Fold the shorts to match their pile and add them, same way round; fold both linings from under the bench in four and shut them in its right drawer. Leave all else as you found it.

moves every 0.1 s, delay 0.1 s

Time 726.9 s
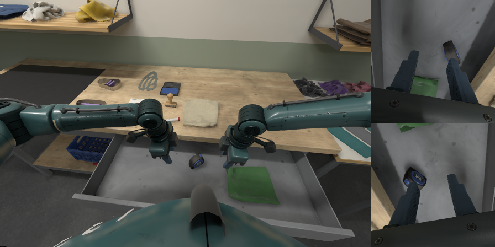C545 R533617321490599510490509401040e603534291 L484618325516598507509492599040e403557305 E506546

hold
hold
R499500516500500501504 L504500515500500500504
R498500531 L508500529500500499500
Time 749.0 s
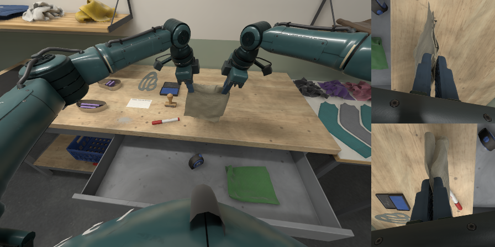C545 R535582373482595525490523403003e588526299 L503582376523595521509477597007e433539318 E506546

R493498470496500500500e510492493 L493499471496500500500
R493498470496500500500e510493493 L492499471496500500500
R493498471496500501500e509495494 L493498471496500500500
R494499473496499501500e508495494 L494498473496500501500
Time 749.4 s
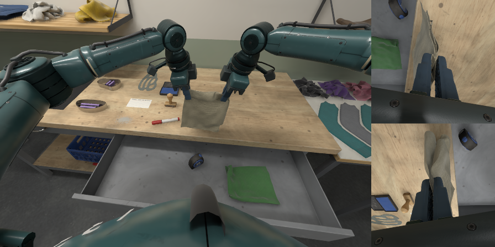C545 R532581359481596519490517402003e595523295 L500582362523596515509483598007e423540316 E506546

R497500483 L496499483497500501500
R499500494
R500500499499500500500
hold
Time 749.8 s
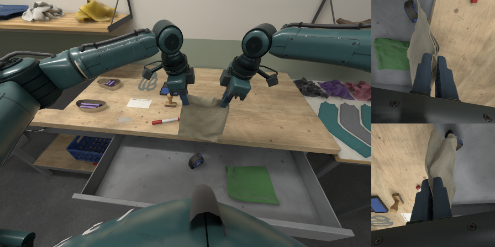C545 R530581353480597516490514401003e596522294 L499581356522597512509486599007e421540316 E506546

hold
hold
hold
hold
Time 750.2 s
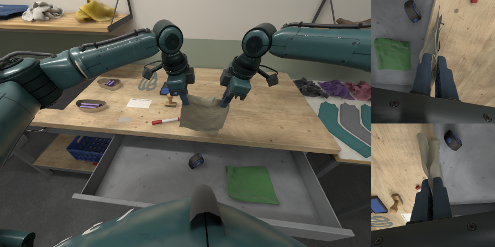C545 R530581353480597516490514401003e596522294 L499581356522597512510486599007e421540316 E506546

hold
hold
hold
hold
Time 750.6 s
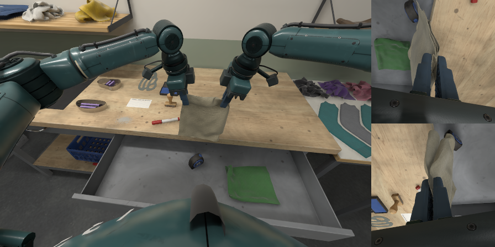C545 R530581353480597516490514401003e596522294 L499581356522597512510486599007e421540316 E506546

hold
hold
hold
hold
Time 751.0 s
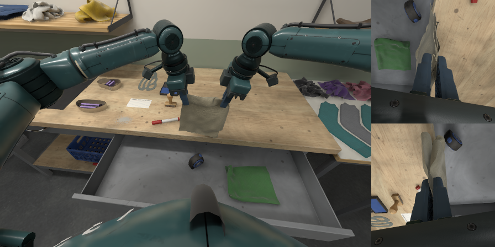C545 R530581353480597516490514401003e596522294 L499581356522597512510486599007e421540316 E506546

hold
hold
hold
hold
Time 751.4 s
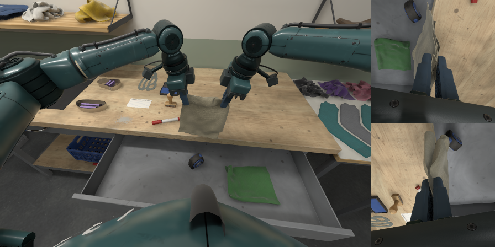C545 R530581353480597516490514401003e596522294 L499581356522597512510486599007e421540316 E506546

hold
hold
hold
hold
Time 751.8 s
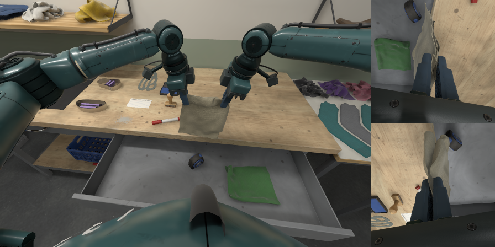C545 R530581353480597516490514401003e596522294 L499581356522597512510486599007e421540316 E506546

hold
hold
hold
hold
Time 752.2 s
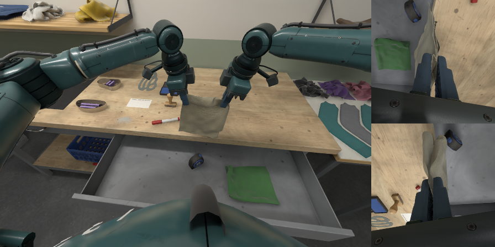C545 R530581353480597516490514401003e596522294 L499581356522597512510486599007e421540316 E506546

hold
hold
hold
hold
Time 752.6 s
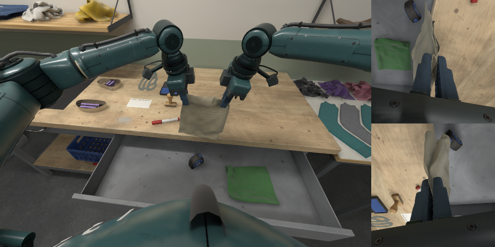C545 R530581353480597516490514401003e596522294 L499581356522597512510486599007e421540316 E506546

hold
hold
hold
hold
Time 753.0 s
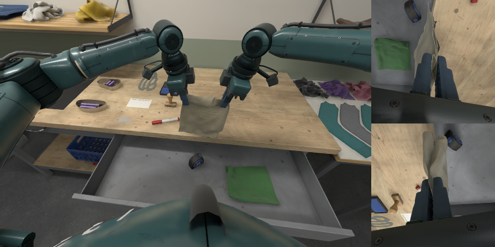C545 R530581353480597516490514401003e596522294 L499581356522597512510486599007e421540316 E506546

B500504500
B500510500
B500516500
B500521500
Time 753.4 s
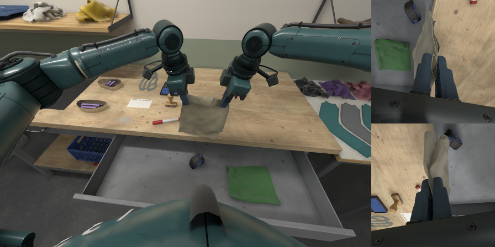C545 R530581353480597516490514401003e594522294 L498581356522597512510486599007e420540316 E506546

B500525500
B500528500
B500531500
B500534500
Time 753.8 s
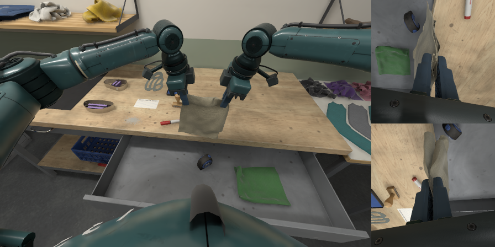C545 R530581353480597516490514401003e594522294 L499581356522597512510486599007e419540316 E506546

B500536500
B500536500
B500536500
B500535500
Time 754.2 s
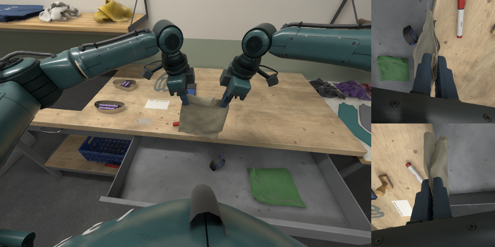C545 R530581353480597516490514401003e596522294 L499581356522597512510486599007e421540316 E506546

B500533500
B500531500
B500528500
B500524500
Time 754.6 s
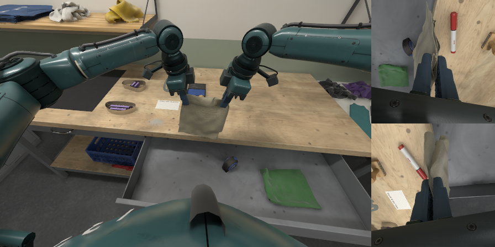C545 R530581353480597516490514401003e594522294 L499581356522597512510486599007e420540316 E506546

B500519500
B500514500
B500508500
hold
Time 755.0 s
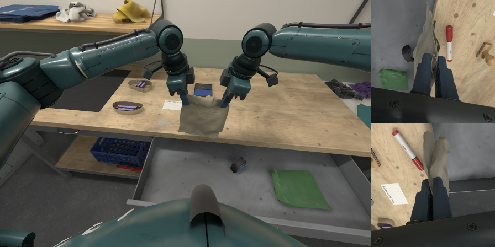C545 R530581353481597516490514401003e596522294 L499581356522597512510486599007e421540316 E506546

hold
hold
hold
hold
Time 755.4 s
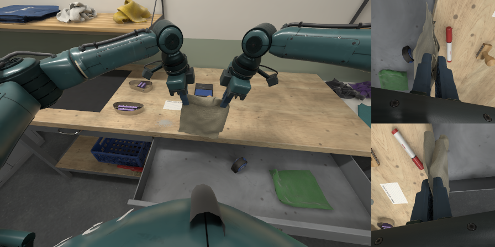C545 R530581353480597516490514401003e596522294 L499581356522597512510486599007e421540316 E506546

hold
R500500500
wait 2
R499520497499500500500 L499521497499500500500
R499541494498500500500 L499541494498500500500
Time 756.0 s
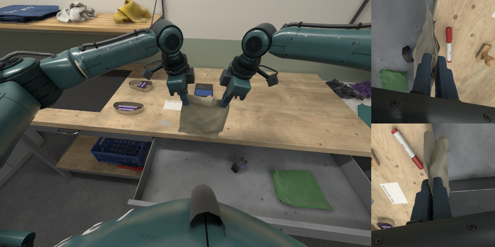C545 R530581353480597516490514401003e596523295 L499582356522597512510486599007e421541316 E506546

R499551493498500500500 L498551494498500500500
R499547494498500500500e498519504 L499547494498500500500
R499538495e498515503 L499539494
R499528498e497512503 L499529497
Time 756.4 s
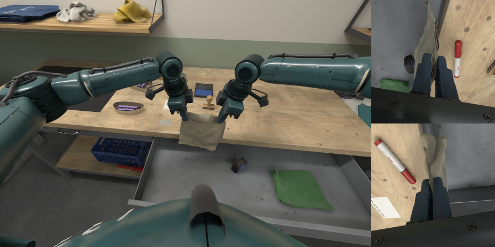C545 R529602350481597512490510401003e595532296 L498602353522597508510489599007e420551314 E506546

R500524499e498512502 L500524499
R500524499e499512501 L500524499
R500523499e499511501 L500524499
R500524498e497510503 L500524498
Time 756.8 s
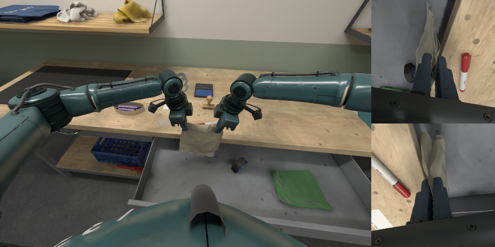C545 R529613349480597512490510401003e594537297 L498614353522597508510489599007e420556313 E506546

R500524498 L500523499
R500523498 L499523499
R500513500 L500514499
R500504500
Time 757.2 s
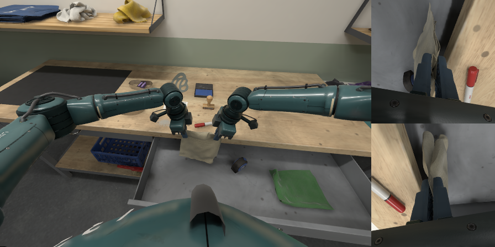C545 R529623349481597512490510401003e593541298 L498623352522597508510489599007e421561312 E506546

hold
hold
hold
R500500500
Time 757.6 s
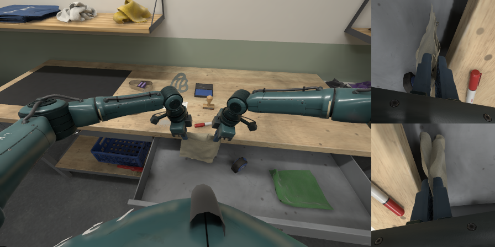C545 R529623349481597512490511401003e593541298 L498624352522597508510489599007e421561312 E506546

hold
hold
hold
hold
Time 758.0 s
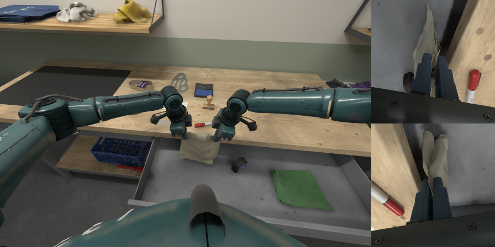C545 R529623349481597512490511401003e593541298 L498624352522597508510489599007e421561312 E506546

hold
hold
R500504497 L500504498
R499508495 L500508496
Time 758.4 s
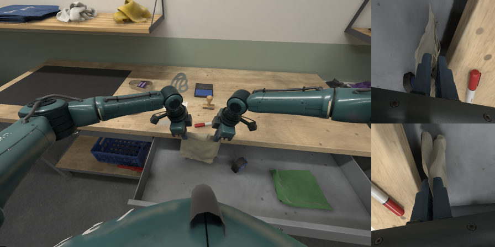C545 R529623349481597512490511401003e593542298 L498624352522597509509489599007e421561312 E506546

R499510494 L499510494
R499510494 L499510493
R500509493 L499510492e498501499
R500509491 L499509491
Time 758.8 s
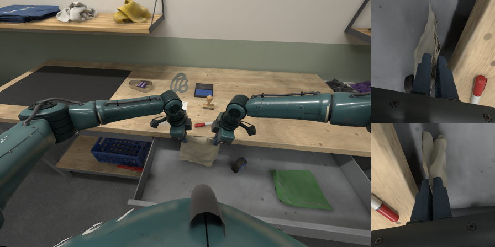C545 R529627346481597512490510401003e593544298 L497628349522597508509489599007e420563311 E506546

R499509490 L500508491
R499509490 L499509490
R499508491 L499509491
R499509491 L499509491
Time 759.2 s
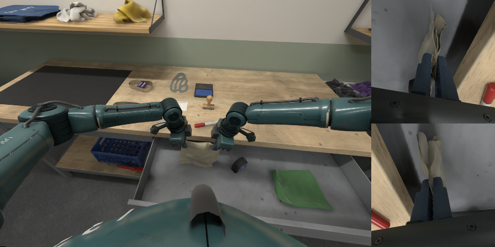C545 R529631342481597512490510401003e594545297 L497632345522597509509489599007e419564310 E506546

R499510490 L499510490
R499512488 L498512488
R499513487 L499513487
R499514487e501503499 L499514487
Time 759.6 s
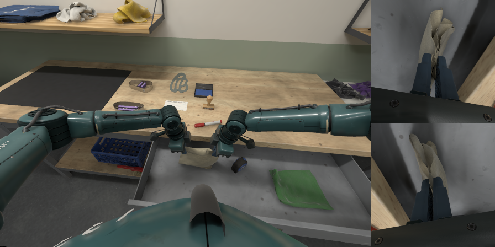C545 R528636337481597512490510401003e594548296 L497637341522597508509489599007e417567309 E506546

R499513487 L499514488
R499513487 L499513487
R499513487 L498513487
R499514487 L498514487
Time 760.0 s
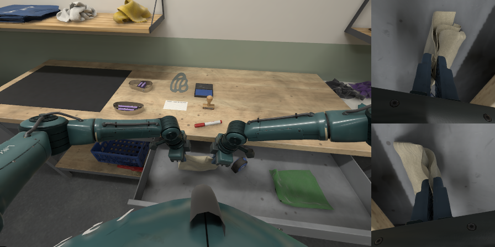C545 R528641333481597512490511401003e594549296 L496642336522597508509489599007e416569308 E506546

R499514487 L499514487
R498514487500500501500 L499514487
R498514486 L498514487
R499514486 L498514486
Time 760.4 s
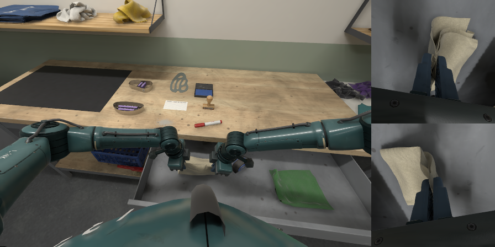C545 R527648326480597512490510401003e595554295 L496649329521597508509489599007e415574305 E506546

R499514486 L499514486
R499514487 L499514486
R499514487 L499514487
R498513487 L499514487
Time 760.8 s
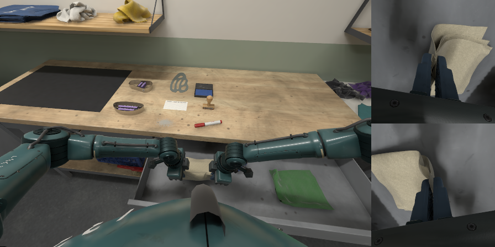C545 R527654320480597512490510401003e595558294 L495655323521597508510489599007e415577303 E506546

R498512488 L499512489
R499510490e497505500 L499510490
R499510491499499500500e497504500 L499509492499500500500
R499509492 L499510492
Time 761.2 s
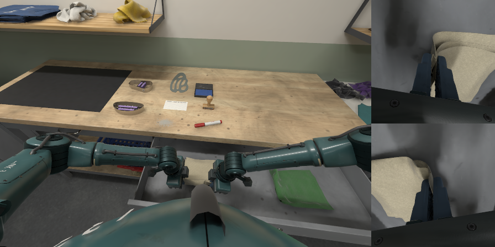C545 R526660315480597512490510401003e594562293 L494660319521597508510490599007e415580301 E506546

R499509492 L499510491
R499509491 L499509491
R499509491 L499509492
R499509492499500500500 L499509492499500500500
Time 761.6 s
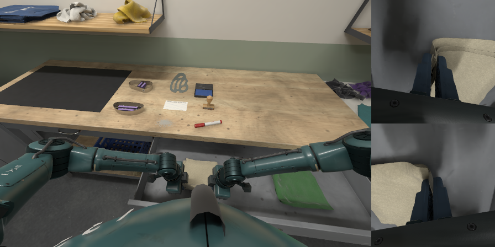C545 R526664312480597511491509401003e594565292 L494664315521597507510490599007e415582299 E506546

R500506495 L500506495
hold
hold
hold
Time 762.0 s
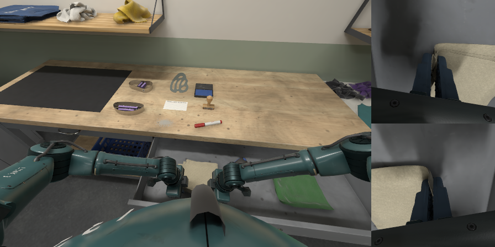C545 R525666310480597510491508401003e593566292 L494667313521597507510491599007e415583298 E506546

R500500498500500500537 L499500498500500500533
R499500497 L499500497
R499500497 L499500497
R500499498 L500499498
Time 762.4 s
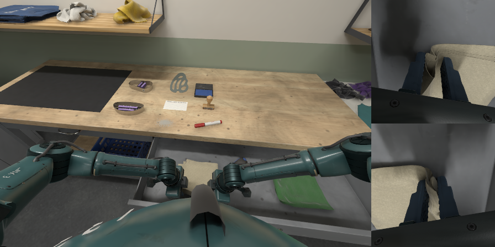C545 R525666309480597510491509401023e593566291 L494666312521597507510491599032e414583298 E506546

hold
hold
R500499499 L500499499
L500498499
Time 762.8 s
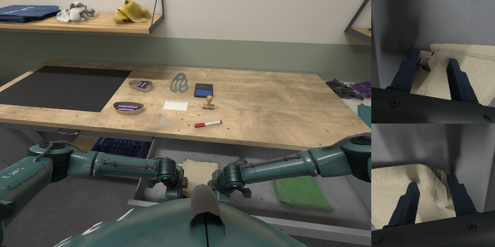C545 R525666309480597510491508401040e594566291 L494666312521597507510491599040e414583298 E506546

R500497498 L500497498
R500494497499500500500 L500495497499500500500
R500493497 L500494497e499495504
R499494497499500500500 L500493497499500500500
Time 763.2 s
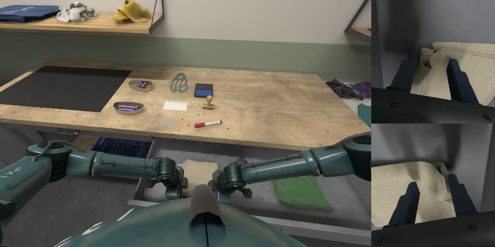C545 R525663308480598509491508401040e595565291 L494664311521598506510492599040e414582299 E506546

R499493495 L499493495499500500500
R499492494 L499492493
R500492493 L499492493
R500492493 L499491494
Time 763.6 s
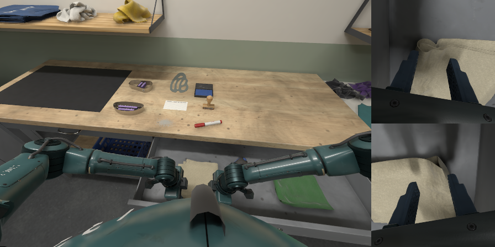C545 R525660305480598509491507401040e596564291 L493661308521598505510493599040e412581299 E506546

R500487495 L500487496
R500481497 L500481497
R500478498e505485502 L500478498
R500477498e505484502 L499477498
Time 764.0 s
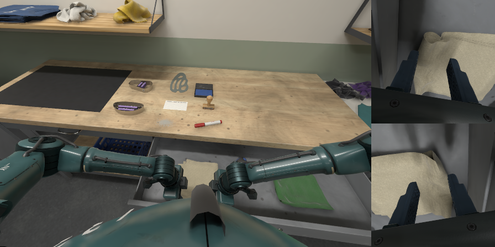C545 R525652303480598509491507401040e598559291 L493653307521598505510493599040e410578300 E506546

R505472499e510480499 L495472500
R510466501e514475496 L491466502
R512463501 L489463503
R511462501 L489462503
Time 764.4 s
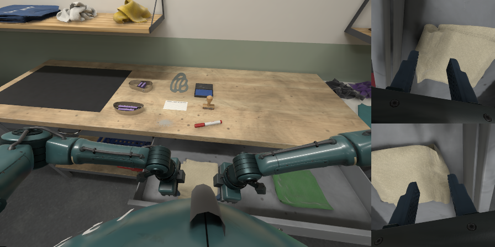C545 R528638303480598509491507401040e604549289 L490639307521598505510493599040e405571301 E506546

R511462502 L489462503
R511465502 L489465503
R507479500 L493479502
R502493500 L498493501
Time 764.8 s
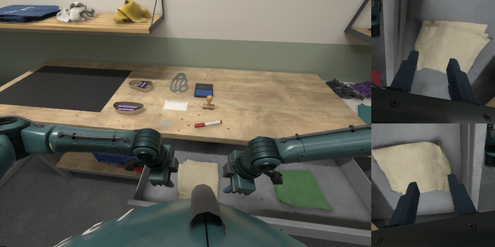C545 R532624304480597509491507401040e610540285 L486625308522598505510492599040e400564301 E506546

hold
hold
L506514515507499501470
L512528531515499502500
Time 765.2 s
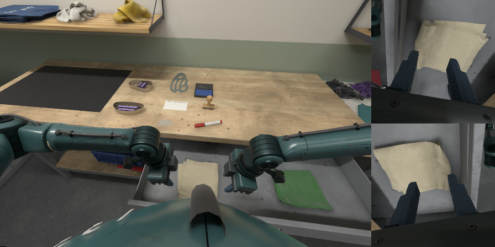C545 R532624304480598509491507401040e610540285 L487627311521597509509489599038e402565302 E506546

L514534537518499503500
L514533538519498503500e524517505
L514532538520498502500e525517504
L514531537519499502489
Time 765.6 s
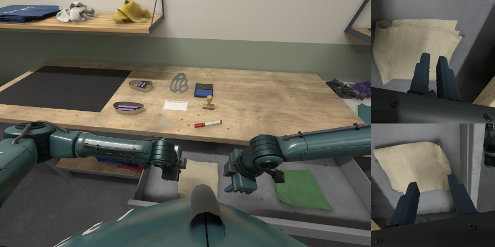C545 R532624303480598509491507401040e610540285 L492640325517593532508466594010e409571304 E506546

L514531537515499502500
L514532537512499501500
L513532536510499501500
L512530534509499501500
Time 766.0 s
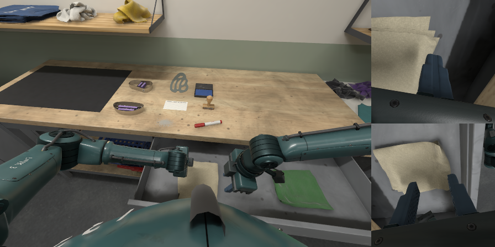C545 R532624303480598509491507401040e610540285 L499655343513584552508447584000e423580304 E506546

L508522524506500501500
L504515513
L502512508
L502511507
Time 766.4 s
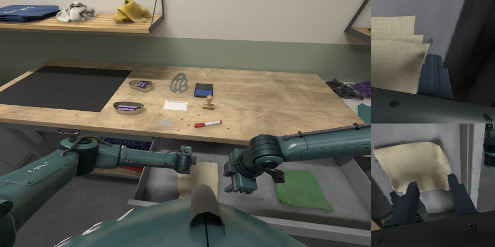C545 R532624304480598509491507401040e610540285 L501663350512582556508443582000e430584303 E506546

L501506504
L501502501
hold
hold
L500502500
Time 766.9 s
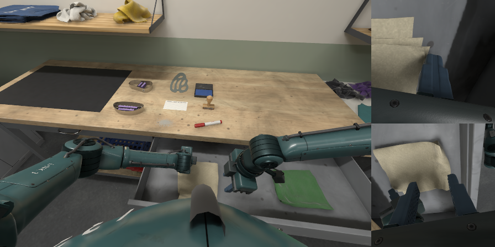C545 R532624303480598509491507401040e610540285 L501665351512582556508443581000e431585302 E506546

L499504500
L499505500
L500505500
L500505500
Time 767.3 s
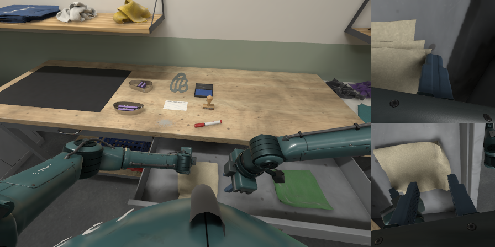C545 R532624303480598509491507401040e610540285 L501667352512582556508443581000e432586302 E506546

L500505500
L500503500
hold
hold
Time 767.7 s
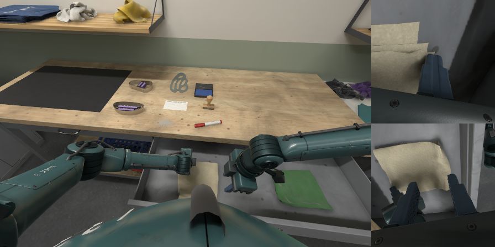C545 R532624303480598509491507401040e610540285 L501668351512582556508443581000e433586301 E506546

L500501500
L500502500
hold
hold
L500503500
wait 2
L499503500
